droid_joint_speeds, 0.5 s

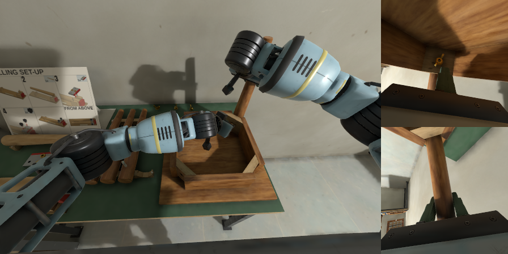R joints 116 30 -76 91 36 -109 92, 661 -257 254, 53 -53 -66, 71 70 1, 37. L joints 100 3 -87 81 29 -47 48, 601 -170 98, 60 -56 -58, 70 71 5, 0. Torso joints 359. Base. Camera 208 -3 518, 66 -3 -75, -5 -100 0

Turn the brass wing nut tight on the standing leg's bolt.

[-0.01, 0.00, 0.00, 0.00, 0.00, 0.00, 0.00, 0.76, -0.03, -0.09, 0.00, -0.15, 0.02, 0.08, -0.02, 1.00, 0.003, 0.000, 0.000, 0.000]
